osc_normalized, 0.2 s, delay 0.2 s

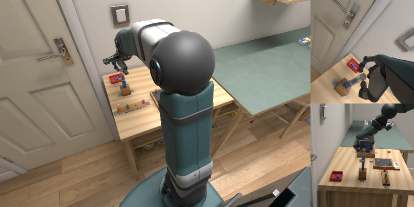R 609 -49 963, 0 0 -100, 99 -11 0, 7, tips 7 31 106, 29 62 108, 7 45 70. Camera 7 132 1424, 56 -35 -75, -53 -85 0

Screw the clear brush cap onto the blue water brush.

[0.000, 0.000, 0.000, 0.000, 0.000, 0.000, 1.00, 0.021, 0.008, 0.000, -0.005, -0.018, -0.009, 0.000, 0.000, 0.000]
